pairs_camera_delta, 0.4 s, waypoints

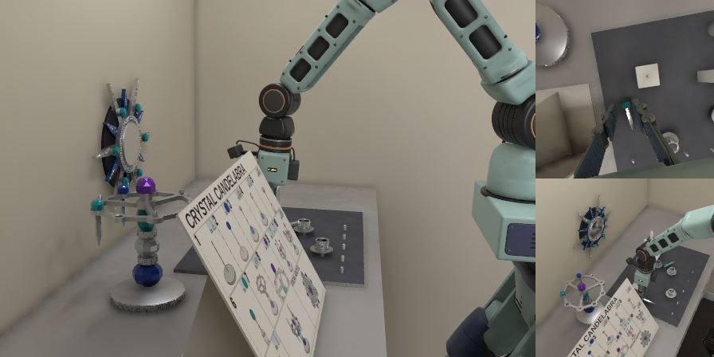R -5 120 1219, -10 97 23, 4 -23 97, 34. Base. Camera 1268, 2 -97 -23

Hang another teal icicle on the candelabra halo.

position x=-4 y=+36 z=+11 rotation rx=+0.2 ry=+1.1 rz=+0.7 | base forward=+0 left=+0 turn_left=+0.0
